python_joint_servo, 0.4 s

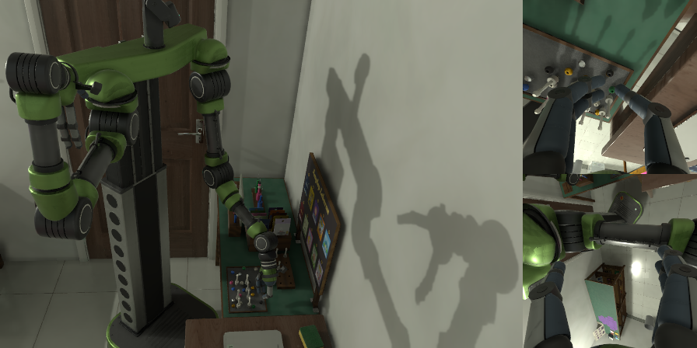R joints 58 78 110 4 108 -3, 188 -405 1668, -23 36 -90, 56 -71 -43, 126, tips 0 -75 146, 12 74 147, -12 74 147. L joints -13 5 66 25 -38 146, 496 87 794, -7 -4 -100, 84 -54 -4, 13, tips 0 16 146, 12 -15 147, -12 -15 147. Torso joints 797. Base. Camera 1021 -940 2165, -42 71 -56, 83 55 9
right.servo_j([1.013, 1.358, 1.912, 0.069, 1.877, -0.061])
right.gripper.move(0.126)
right.move_thumb(0.000, -0.075, 0.146)
right.move_index(0.012, 0.074, 0.147)
right.move_middle(-0.012, 0.074, 0.147)
left.servo_j([-0.225, 0.087, 1.147, 0.438, -0.662, 2.553])
left.gripper.move(0.013)
left.move_thumb(0.000, 0.016, 0.146)
left.move_index(0.012, -0.015, 0.147)
left.move_middle(-0.012, -0.015, 0.147)
torso.move(0.797)
base.move(0.000, 0.000, 0.000)

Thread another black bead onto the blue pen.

left.servo_j([-0.226, 0.170, 0.890, 0.563, -0.507, 2.403])
left.gripper.move(0.014)
left.move_thumb(0.000, 0.015, 0.146)
left.move_index(0.012, -0.015, 0.146)
left.move_middle(-0.012, -0.014, 0.147)
